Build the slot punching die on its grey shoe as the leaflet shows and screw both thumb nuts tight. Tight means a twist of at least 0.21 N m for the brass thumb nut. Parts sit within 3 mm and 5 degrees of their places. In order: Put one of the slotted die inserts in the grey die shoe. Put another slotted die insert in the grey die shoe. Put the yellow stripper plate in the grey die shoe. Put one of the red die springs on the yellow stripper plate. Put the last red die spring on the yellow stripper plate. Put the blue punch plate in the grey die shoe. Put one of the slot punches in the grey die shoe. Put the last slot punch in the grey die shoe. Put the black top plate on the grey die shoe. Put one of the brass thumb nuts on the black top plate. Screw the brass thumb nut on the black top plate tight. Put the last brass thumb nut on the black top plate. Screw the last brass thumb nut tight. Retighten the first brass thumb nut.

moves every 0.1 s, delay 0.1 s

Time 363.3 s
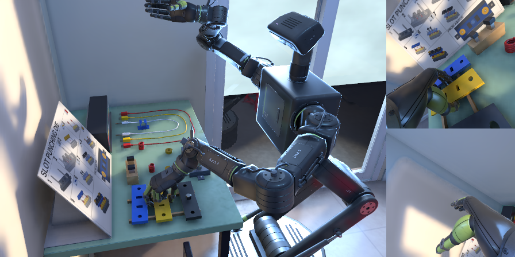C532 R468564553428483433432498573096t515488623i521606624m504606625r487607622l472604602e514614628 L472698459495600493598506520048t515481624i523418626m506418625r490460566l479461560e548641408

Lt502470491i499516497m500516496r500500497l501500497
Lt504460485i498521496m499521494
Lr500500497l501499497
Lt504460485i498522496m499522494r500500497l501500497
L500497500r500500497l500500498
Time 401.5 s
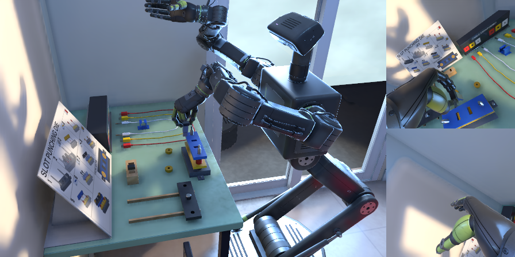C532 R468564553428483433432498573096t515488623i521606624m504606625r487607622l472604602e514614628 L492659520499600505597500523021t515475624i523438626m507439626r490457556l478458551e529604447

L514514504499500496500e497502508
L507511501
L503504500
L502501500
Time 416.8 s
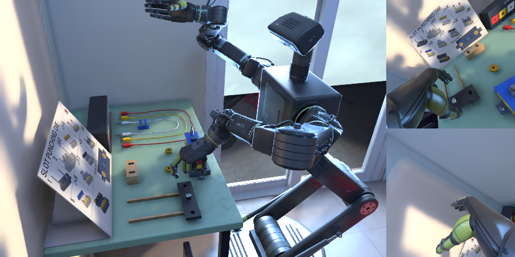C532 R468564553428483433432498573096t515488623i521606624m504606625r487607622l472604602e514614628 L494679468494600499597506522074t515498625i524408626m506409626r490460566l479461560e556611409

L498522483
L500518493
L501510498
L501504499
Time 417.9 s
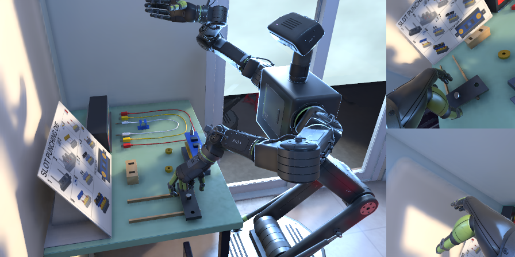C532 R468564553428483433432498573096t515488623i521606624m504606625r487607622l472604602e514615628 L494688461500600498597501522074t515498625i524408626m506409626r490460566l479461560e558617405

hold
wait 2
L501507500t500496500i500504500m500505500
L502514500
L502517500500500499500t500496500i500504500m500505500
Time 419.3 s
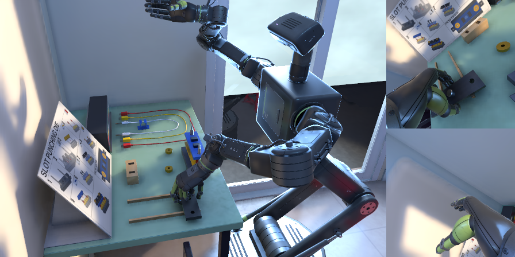C532 R468564553428483433432498573096t515488623i521606624m504606625r487607622l472604602e514614628 L494697461501600498597500522051t515487625i524420626m506423626r490460566l479461560e555621406

L502499500t500501500i500506500
Lt500493499i499504499m500505499
Lt501477495i499512497m500512497r500499498l500500498
Lt503462489i498519496m500519495r500500497
Lt504459487i498522495m500520494r500500497l501500497
L501497500t504459486i498524494m499522493r500500497
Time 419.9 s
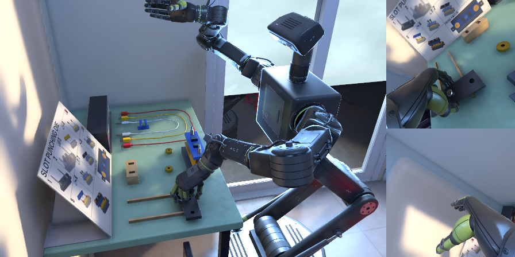C532 R468564553428483433432498573096t515488623i521606624m504606625r487607622l472604602e514614628 L494697461501600498597500522044t515483624i524424625m506424625r490460564l479461558e555621406

L501487500r500500497l501499497
L501475500r500500497
L500460501t504458485i497522494r500500497l500500498
L501449503499500501500r500499497l500500498
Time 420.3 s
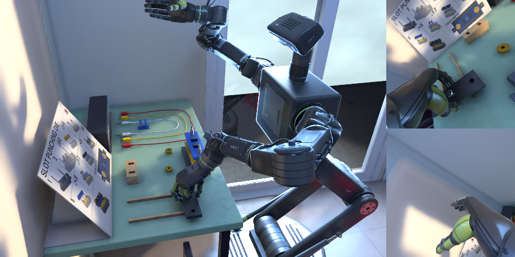C532 R467564553428483433432498573096t515488623i521606624m504606625r487607622l472604602e514614628 L494693461501600498597499522044t515483625i524425625m506425625r490460560l479460555e557619406

L502444511499500502500e508472506
L503448520500500504500e502472511
L505462529500500512500r499499499l500499499e495479513
L507476536500500519500e487485516
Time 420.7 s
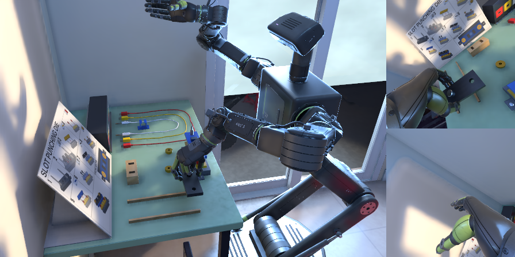C532 R468563553428483433432498573096t515488623i521606624m504606625r487607622l472604602e514614628 L494672465498600498597503523044t515483625i523425625m505425625r491459558l479460553e560608408

L510484544503501519500e478488523
L509486551505501514500r500499499l500499499e469487532
L508487554505501506500e467484541
L506488553504500498500e471483545
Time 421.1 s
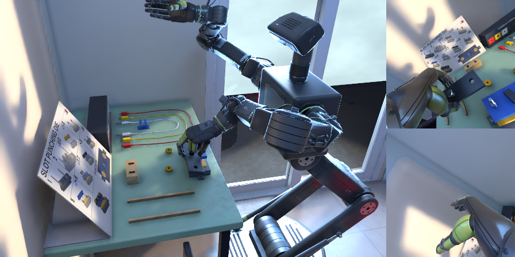C532 R468563553428483433432498573096t515488623i521606624m504606625r487607622l472604602e514614628 L496665484473596501594526522044t515483625i523425625m505425625r490458557l478459552e550603418

L504488548500500490500e477484544
L503489543497500483500e481486542
L502491539496500482500e483490541
L502496536497500485500e484495539
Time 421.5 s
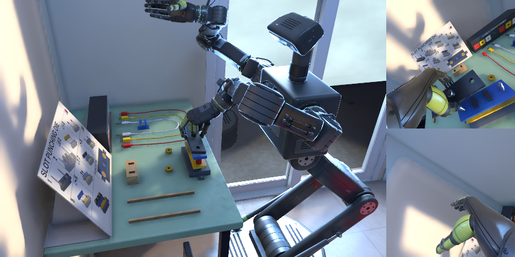C532 R467564553428483433432498573096t515488623i521606624m504606625r487607622l472604602e514614628 L498662505485599501596514523044t516483625i523425625m505425625r490458556l478458551e539596437

L503505526498501491500e487501529
L503513514e490505517
L503511504e494505508
L502504501e497503504
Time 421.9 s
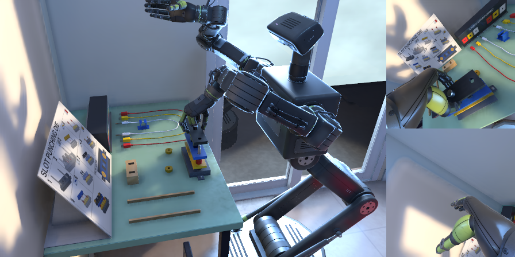C532 R467564553428483433432498573096t515488623i521606624m504606625r487607622l472604602e514614628 L499665517500600498598500522044t516483625i523425625m505425625r490458556l478458551e533596450

L501499500t502458485r500499499e499501502
Le500500502
hold
hold
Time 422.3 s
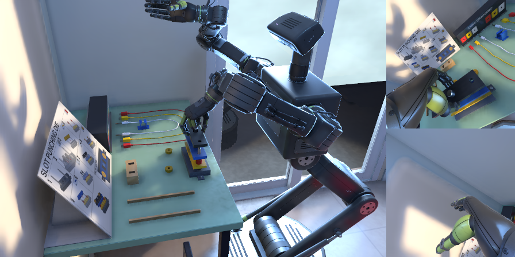C532 R468564553428483433432498573096t515488623i521606624m504606625r487607622l472604602e514614628 L499667518500600498598501522044t515483625i523425625m505425625r490457556l478458551e532597450

hold
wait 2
L502497498
hold
hold
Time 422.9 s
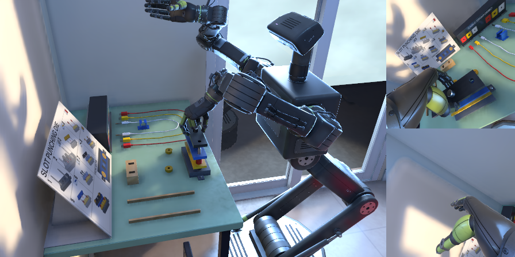C532 R468564553428483433432498573096t515488623i521606624m504606625r487607622l472604602e514614628 L499667517500600498598501522044t515483625i523425625m505425625r490457556l478458551e532597450

hold
L500498500499499499500
L500499500498499498500
L501502500
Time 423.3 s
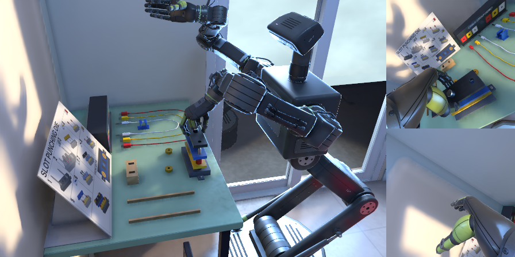C532 R468564553428483433432498573096t515488623i521606624m504606625r487607622l472604602e514614628 L499667517500600498597500522044t515483625i523425625m505425625r490457556l478458551e532597450

L501504500
L501505500
L501505499
L502505499
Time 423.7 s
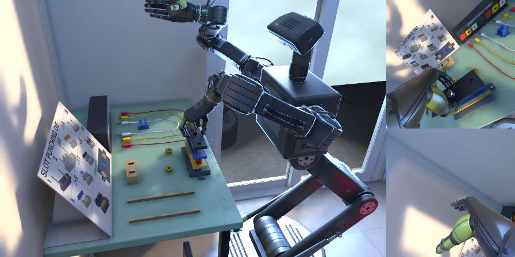C532 R468564553428483433432498573096t515488623i521606624m504606625r487607622l472604602e514614628 L499670518502600496597499523044t515483625i523425625m505425625r490457556l478458551e530598452

L502505499
L501505500
L501504499
L501500499
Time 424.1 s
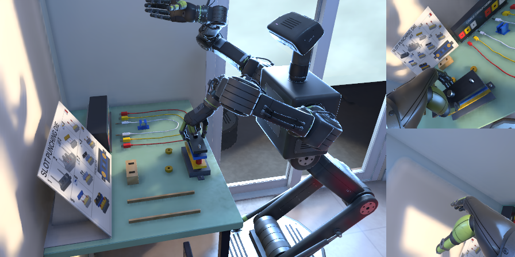C532 R468564553428483433432498573096t515488623i521606624m504606625r487607622l472604602e514614628 L499674518502600496597499523044t515483625i523425625m505425625r490457556l478458551e529600452

hold
hold
L501501499t501477495i499511498m500511497
Lt500499500i500500501m500501500
Lt500502500i500498500m500498500
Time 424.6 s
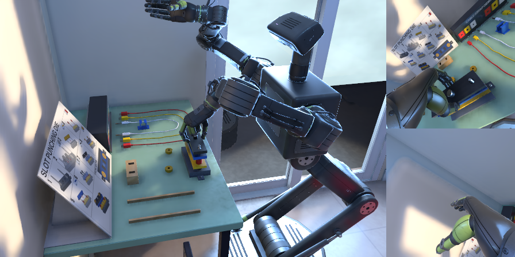C532 R468564553428483433432498573096t515488623i521606624m504606625r487607622l472604602e514614628 L499674518501600496597499523044t514484625i523425625m505425625r490457556l478458551e529601452

L501499499t500504500i500496500m500496500
L502497499t500510499i500490499m500490500r500501502l500501501
L501493499i500490500m500490500r500502506l500500503
L499481498500501500500t501503500i500496500m501496500r500501504l500501503e507490497
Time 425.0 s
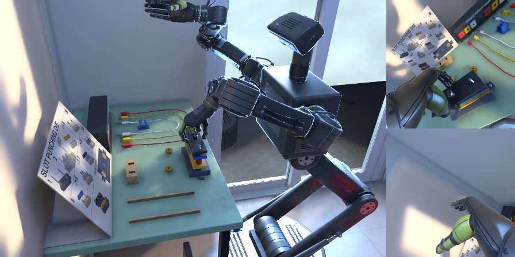C532 R468564553428483433432498573096t515488623i521606624m504606625r487607622l472604602e514614628 L499674517502600496597499523055t514489624i523419625m506419625r490457556l478459551e529600452

L493471495500502501500i500501500m501501500r500503504l501503504
L478474486503507507500t500497500r500502504l501502504
L461485476506511512500t500498500l501501503
L452498471503513503500e506517465
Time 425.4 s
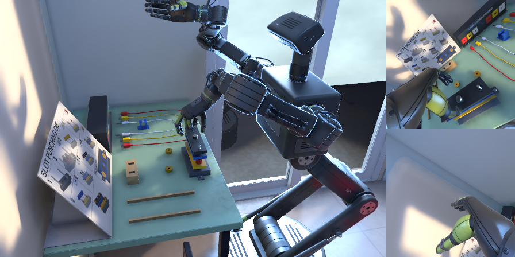C532 R468563553428483433432498573096t515488623i521606624m504606625r487607622l472604602e514614628 L494665515497600498598503518062t515492624i523415625m506415625r490461562l479461556e533597447

L452510474499512493500r500500502l500500502e498520481
L467529484498508493500e491524492
L486546493499504498500r500499501e488527497
L498549498r500499501e488525501
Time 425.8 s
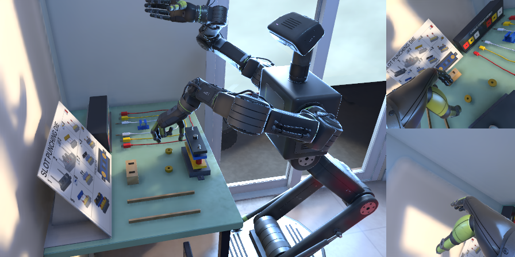C532 R467564553428483433432498573096t515488623i521606624m504606625r487607622l472604602e514614628 L475669504500600500600500502061t515491624i523415625m507415625r490461565l479461559e533606436

L502542500e490522502
L502532500e492518502
L501523499e494514502
L500512499
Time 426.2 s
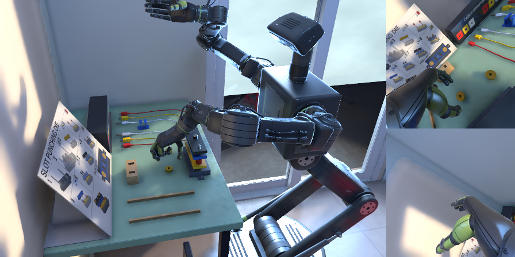C532 R468564553428483433432498573096t515488623i521606624m504606625r487607622l472604602e514614628 L475688504500600499600500501061t515491624i523415625m507415626r490460566l479461559e528616437

L501506500
hold
L502500499
hold
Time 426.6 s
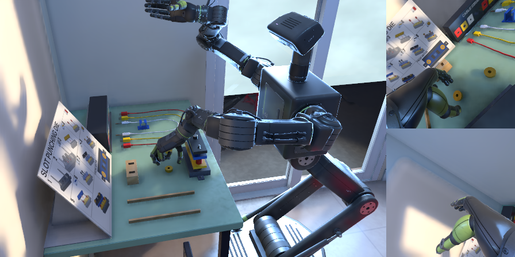C532 R468564553428483433432498573096t515488623i521606624m504606625r487607622l472604602e514614628 L474692504500600499600500501061t515491624i523415625m507415626r490460566l479461559e527618437

hold
hold
L501506499t500495500i500505500m500505500
L501512499501500499500
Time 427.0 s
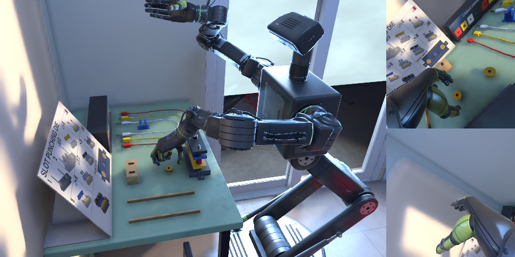C532 R468564553428483433432498573096t515488623i521606624m504606625r487607622l472604602e514614628 L474692504499600499600501501060t515491624i523416625m507416626r490460566l479461559e527618437

L501514499t500495500i500505500m500505500
L501512499t500496500i500505500m500505500
L502508500t500496500i500505500m500505500
L501504500t500496500i500505500m500505500
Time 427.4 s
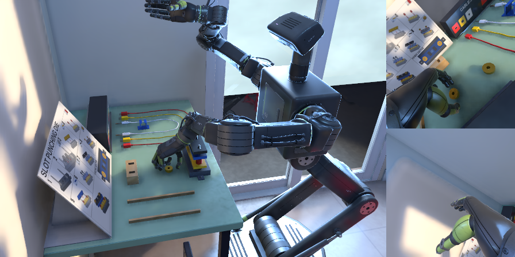C532 R468564553428483433432498573096t515488623i521606624m504606625r487607622l472604602e514614628 L475699504501600500600499501047t515485624i523423625m506423626r490460566l479461559e526622437

L501502500t500496500i500505500m500506500
Lt500496500i500505500m500506500
L501500499t500496500i500505500m500506500
Lt500496500i500505500m500506500
